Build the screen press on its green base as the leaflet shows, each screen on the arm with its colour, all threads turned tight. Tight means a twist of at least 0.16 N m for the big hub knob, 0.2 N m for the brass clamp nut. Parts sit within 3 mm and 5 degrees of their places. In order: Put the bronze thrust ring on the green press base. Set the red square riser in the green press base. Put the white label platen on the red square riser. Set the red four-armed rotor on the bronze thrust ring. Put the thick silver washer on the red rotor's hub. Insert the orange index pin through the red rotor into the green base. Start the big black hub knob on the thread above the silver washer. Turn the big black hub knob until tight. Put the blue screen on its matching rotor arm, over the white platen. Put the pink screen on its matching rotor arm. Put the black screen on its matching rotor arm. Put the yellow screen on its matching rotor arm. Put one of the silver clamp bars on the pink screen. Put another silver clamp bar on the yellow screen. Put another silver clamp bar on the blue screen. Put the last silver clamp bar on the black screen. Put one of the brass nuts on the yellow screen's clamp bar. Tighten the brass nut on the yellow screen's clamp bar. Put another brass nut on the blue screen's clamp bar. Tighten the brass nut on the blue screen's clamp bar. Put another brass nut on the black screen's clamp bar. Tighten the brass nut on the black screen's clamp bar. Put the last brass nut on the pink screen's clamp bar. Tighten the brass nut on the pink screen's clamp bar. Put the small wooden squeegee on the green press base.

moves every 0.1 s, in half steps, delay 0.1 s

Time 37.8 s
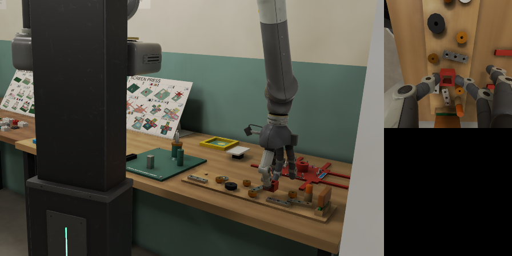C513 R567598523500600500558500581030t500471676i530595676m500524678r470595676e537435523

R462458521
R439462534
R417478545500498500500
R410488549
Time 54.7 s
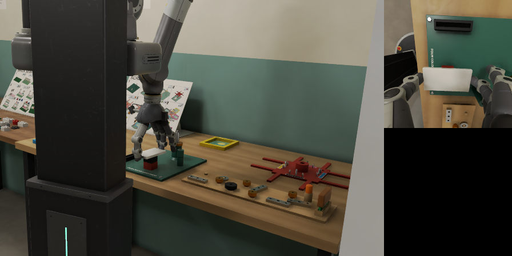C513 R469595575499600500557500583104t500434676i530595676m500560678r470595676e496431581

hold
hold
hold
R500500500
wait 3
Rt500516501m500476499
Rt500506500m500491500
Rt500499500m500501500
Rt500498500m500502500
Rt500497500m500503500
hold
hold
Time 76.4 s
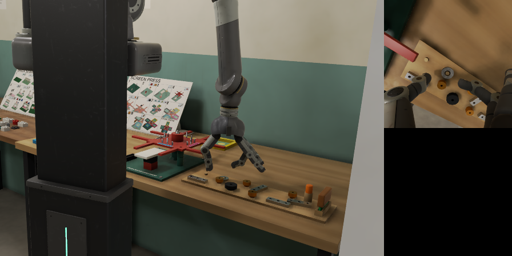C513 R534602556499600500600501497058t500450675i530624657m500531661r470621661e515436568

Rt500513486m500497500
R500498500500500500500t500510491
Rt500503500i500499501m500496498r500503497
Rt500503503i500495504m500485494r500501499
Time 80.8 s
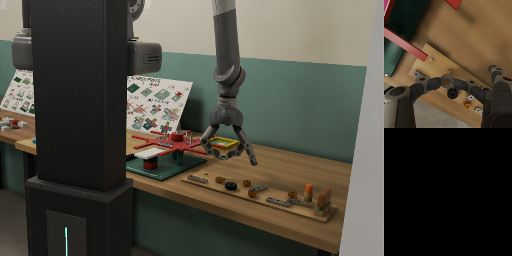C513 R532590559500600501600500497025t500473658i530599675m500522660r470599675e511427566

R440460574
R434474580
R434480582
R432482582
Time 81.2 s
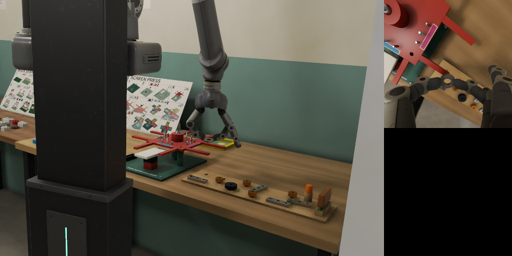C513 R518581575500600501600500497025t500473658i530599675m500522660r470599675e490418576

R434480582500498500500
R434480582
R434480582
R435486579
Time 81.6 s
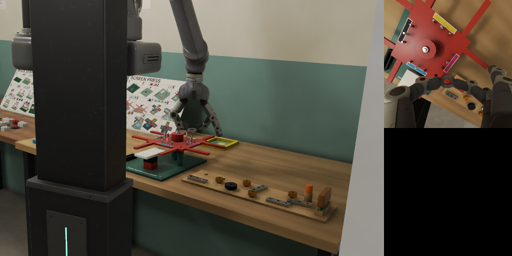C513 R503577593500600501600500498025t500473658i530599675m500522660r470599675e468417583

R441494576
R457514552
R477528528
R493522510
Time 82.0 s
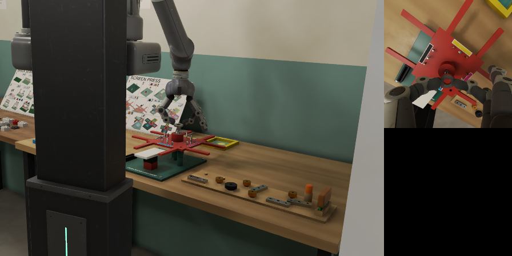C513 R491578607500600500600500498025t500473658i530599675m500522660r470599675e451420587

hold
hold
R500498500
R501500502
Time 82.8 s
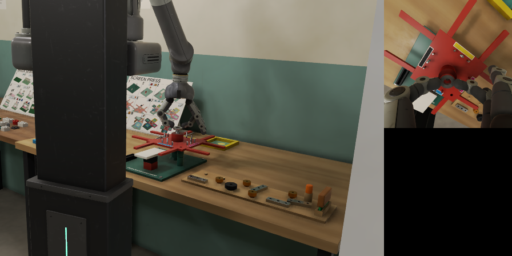C513 R492580608500600500600500498025t500473658i530599675m500522660r470599675e451423589

R499512498
R500510500e497510505
R500510500
R500510500
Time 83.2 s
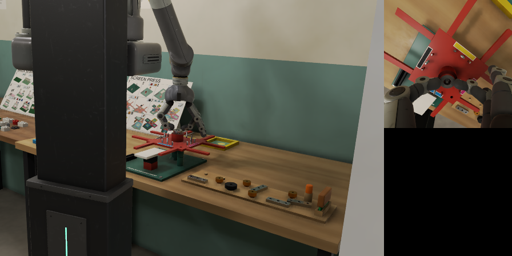C513 R492583608500600500600500498025t500473658i530599675m500522660r470599675e451425591

R502510499
R500510500
hold
hold
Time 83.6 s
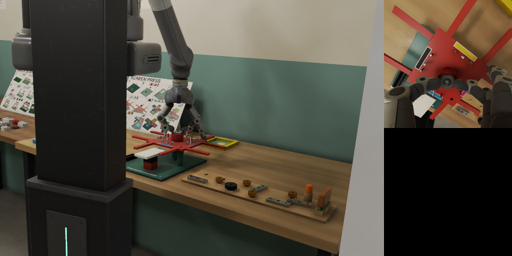C513 R492585608500600500600500498025t500473658i530599675m500522660r470599675e452427592

R500500500
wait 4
Rt500503499m500495498
Rt500501500m500499500
Rt500498500m500502500
Rt500497500m500503500
Rt500496500i500502499m500505500r500502499
Ri500513492m500504500r500513492
Rt500499500i500515491r500515491
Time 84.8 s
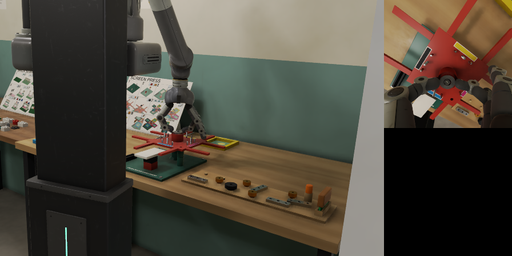C513 R492585608500600500600500498032t500471658i530601674m500526660r470600675e452427592

Ri500515490r500514490
R500490500i500511491m500501500r500511491
R500474500i500506495r500505495
R500472500i500505496r500507495
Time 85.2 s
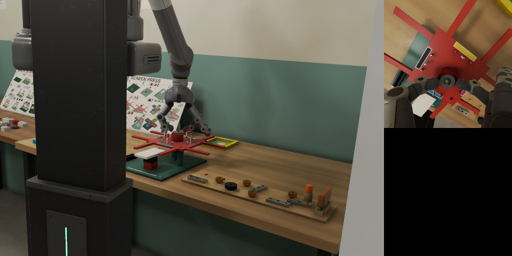C513 R492583608500600500600500498034t500470658i530616664m500527660r470614666e452426591

R499484498
Ri500505496
Ri500505495r500506494
Rr500505495
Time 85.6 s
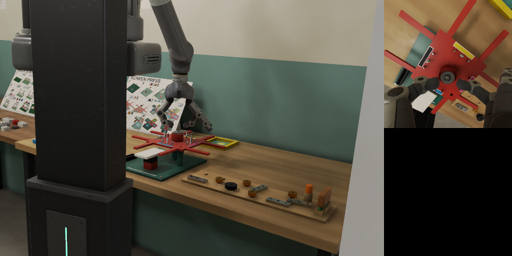C513 R492580608500600500600500498035t500470658i530621660m500528660r470620661e450423589

Rt500498503i500504496m500502503
Rt500486512i500503497m500516512
Rt500465520i500503497m500538519
Rt500447515m500547515
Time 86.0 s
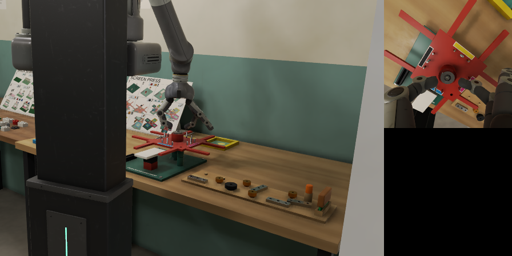C513 R492580608500600500600500498053t500462666i530620661m500538669r470624657e450423590

R500500500t500454506i500503497m500540506
Ri500503497m500526499
Rt500487497i500506495m500513498
hold
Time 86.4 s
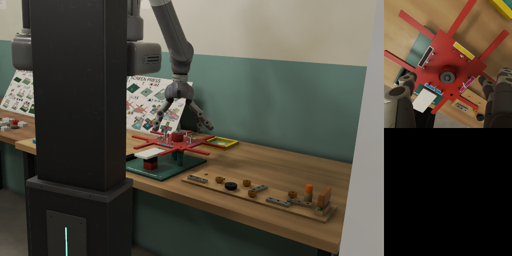C513 R492580608500600500600500498152t500411677i530618663m500588679r470624657e450423590

Rt500497499i500505496
R510490491t500506500i500503497m500492500
R526470476t500511500m500488500
R546466458500498500500t500511499m500489499
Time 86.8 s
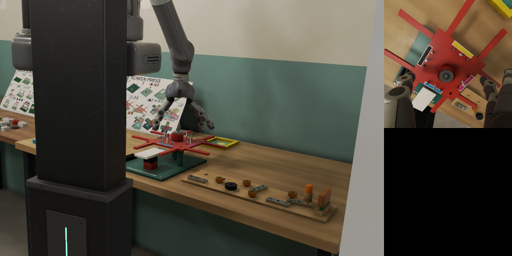C513 R493579607500600500600500498149t500412677i530624658m500585679r470624657e450423589

R566482439500496500500t500509499m500490499
R578500432t500507499m500489499
R581506429500498500500t500506500m500488500
R579506427500496500500t500507500m500487500
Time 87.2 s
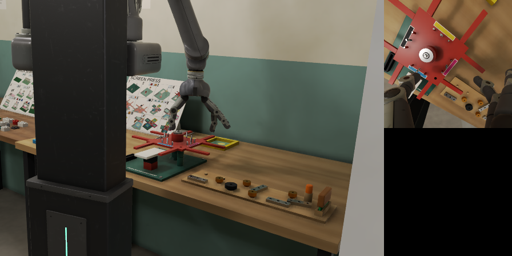C513 R508576593500600500600500500123t500424676i530625657m500570678r470624657e463417584

R577506428t500507500m500487501e579504477
R577506428500498500500t500508499m500487500
R579506429t500508500m500488500
R579506427500498500500t500509500m500488500
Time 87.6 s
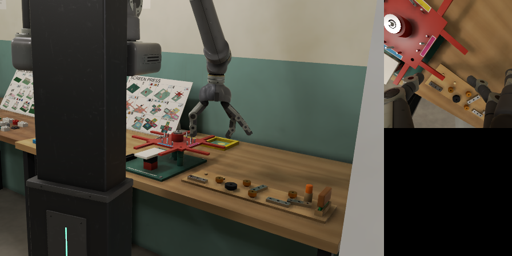C513 R526577578500600500600500503099t500432676i530625657m500554678r470624657e482418579

R579506427t500509500m500488500
R577506428499498498500t500510500m500488500
R577506428499496498500t500510500m500488500
R579506429t500510500m500488500
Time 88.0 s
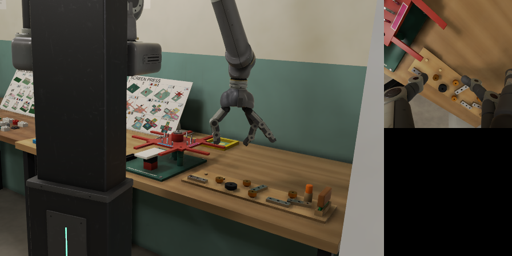C513 R543578562500600500600500505074t500442676i530625657m500540678r470624657e499420571

R579508427500498500500t500510500m500488500
R577506428t500511500m500495500e551526468
R577506430499498498500t500512500m500495500e549528467
R577506430499498498500t500512500
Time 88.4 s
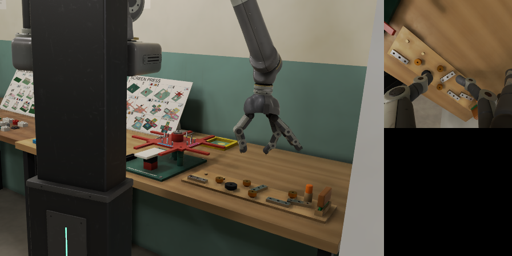C513 R561580546500600500600500506051t500454676i530625657m500528678r470624657e512425563

R579506427500498500500t500512500m500498500
R581506427500498500500t500513500
R579506427499498498500t500502499i500499501m500496499r500499501
R576510430499498498500t500503500i500500501m500499500r500501500
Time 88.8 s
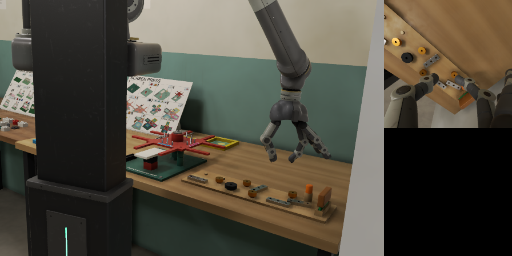C513 R579582530499600500600501508035t500468676i530625657m500526678r470624657e523432554

R572516433499496498500t500503499m500497499r500500501
R559524445t500507499i500497503m500494498r500496504
R534534467t500501500i500499500m500501500r500499501
R513530488t500501500i500501499m500504501
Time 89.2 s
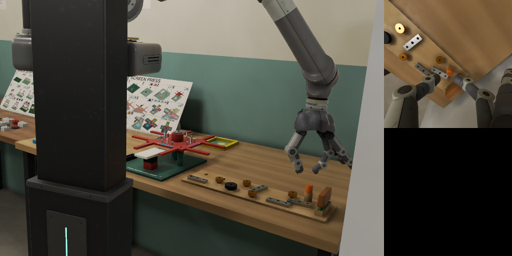C513 R593586517500600500599500510027t500471675i530623659m500521677r470623659e533441544

R504514499i500503497r500502498
Ri500505496
hold
Ri500502498r500503498
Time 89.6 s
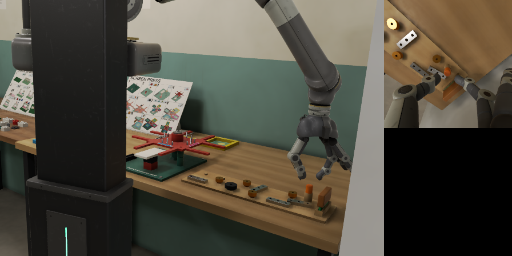C513 R594589516500600500599500510031t500471675i530624658m500526678r470623659e535445543

R499512502e503510503
R499532502502498499500r500502498e509526502
R499542502e512532497
R500536500500500500500
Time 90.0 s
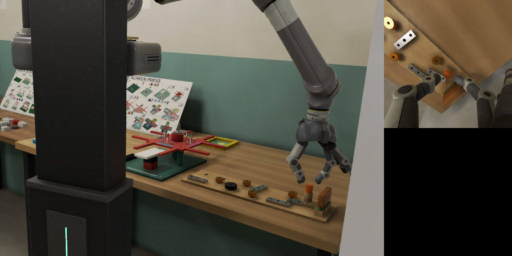C513 R594594517500600500599500511031t500471675i530625657m500526678r470625656e536447543

R500524500
hold
hold
hold
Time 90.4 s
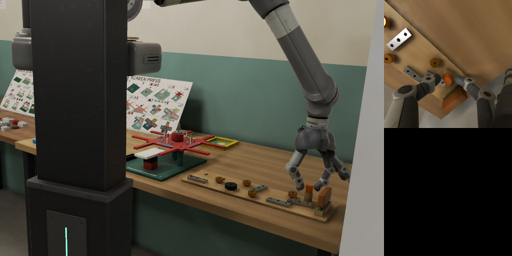C513 R594598517500600500599500511031t500471675i530625657m500526678r470625656e537452543

Rt500504500m500495500
hold
Rt500504500m500495500
Rt500504500m500495500
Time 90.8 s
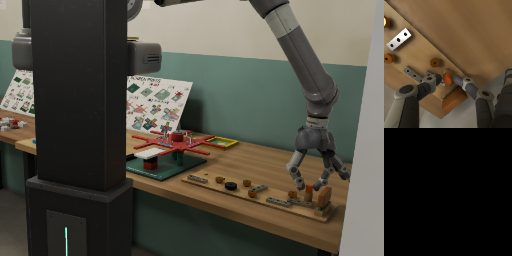C513 R594598517500600500599500511025t500474675i530625657m500522678r470625656e537452542

Rt500504500m500495500
Rt500504500m500495500
Rt500504500m500495500
Rt500502499i500499501m500495498r500499501
Rt500508497i500495505m500485494r500494505
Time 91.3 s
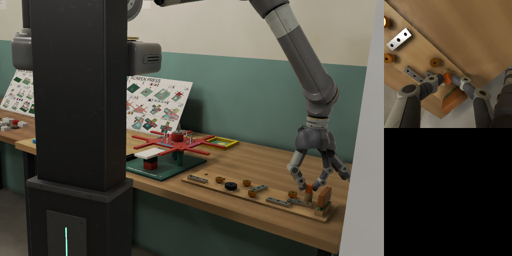C513 R594598517500600500599500511016t500478676i530625657m500517679r470625656e537452542

Rt500514494i500493506m500476489r500493506
R500496500t500516493i500492506m500476488r500493506
R500490500t500517493i500491507m500475488r500492506
R498482501t500516494i500494504r500492506
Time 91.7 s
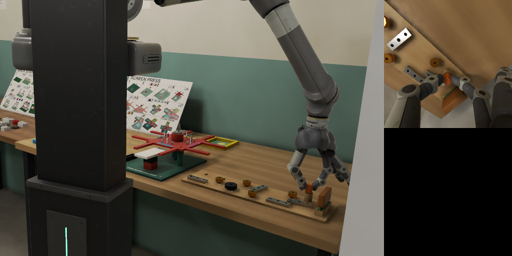C513 R594597517500600500599500511013t500479675i530614666m500515677r470618663e537451542

R498476501i500497502r500492506
R500470500r500492505
R500464500i500502499r500492505
R498472501
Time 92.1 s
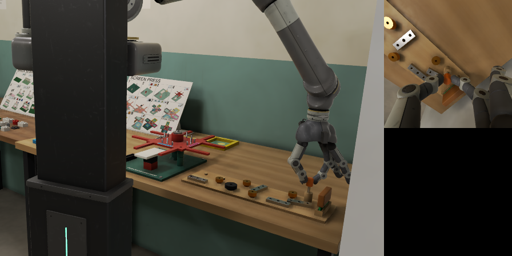C513 R594592517501600500599499511013t500479675i530606672m500515678r470607670e536447543

R500486500r500493504
hold
hold
hold
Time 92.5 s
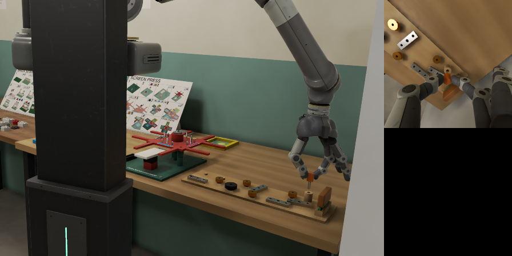C513 R594589517500600500599500511013t500479675i530608670m500515678r470600674e535445543

R482478511
R464456525
R442460544
R424478555
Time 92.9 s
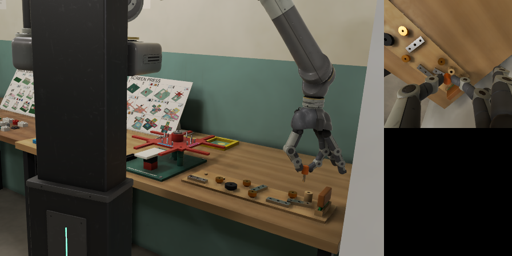C513 R589583520501600500599499511013t500479675i530608670m500515678r470600675e532439545

R418488561
R418490561
R417490559e454464536
R415490560e452466537
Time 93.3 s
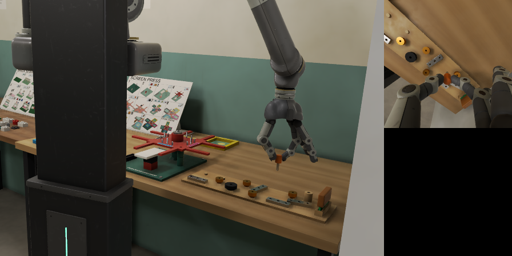C513 R570580534501600500599499511013t500479675i530608670m500515678r470599675e522428552

R415490560e453468532
R418492561e453470530
R418492561r500498500e452472528
R417492559e450474529
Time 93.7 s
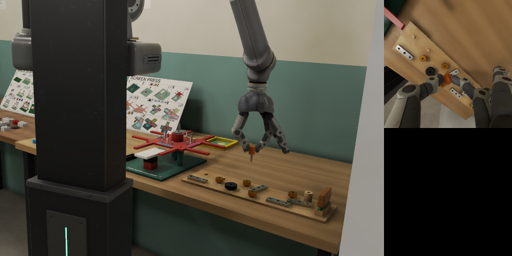C513 R552578547501600500599499511013t500479675i530608670m500515678r470599675e512420559

R417490559500500500500r500498501e448476530
R417490559r500497501e446478528
R416492562e444480529
R417492559e440484530
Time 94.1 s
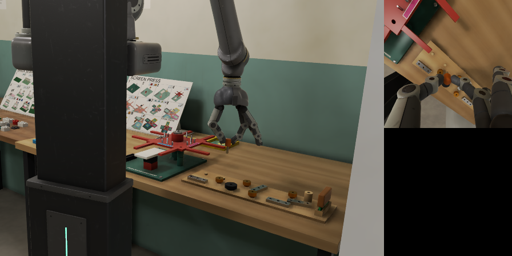C513 R533576560501600500599499511013t500479675i530608670m500515678r470595676e500415565

R417492559e436484531
R417492559e432486530
R417490559e425488530
R417492559e421492529
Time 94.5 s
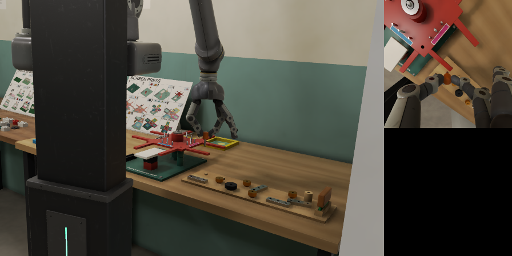C513 R515574573501600500599499511013t500479675i530608670m500515678r470594676e486411571

R419498559e425498528
R426506553e435506527
R450520537e471516523
R476530519e509522516
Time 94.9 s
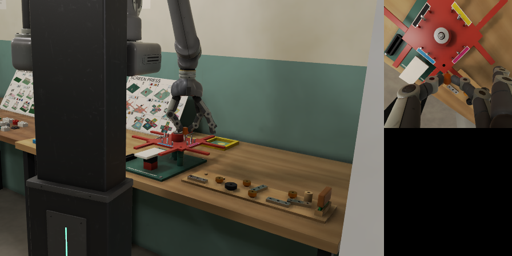C513 R497574585501600500599499511013t500479675i530608670m500515678r470594676e469411578

R493522506e519514507
Re513502500
hold
hold
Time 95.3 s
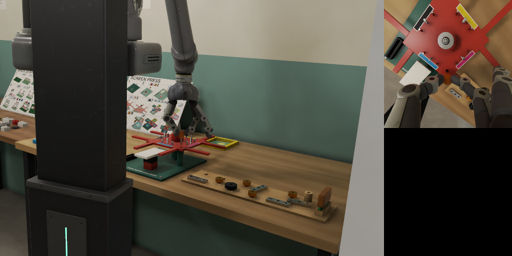C513 R496578586501600500599499511013t500479675i530608670m500515678r470594676e470414580

R502502499
R502504499501500498500
R501506502
R499508502
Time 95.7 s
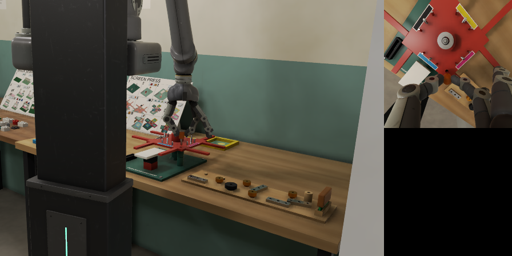C513 R496579586502600501599498511013t500479675i530608670m500515678r470594676e472413580

R500512500
R500512500
R502510499
R498506501
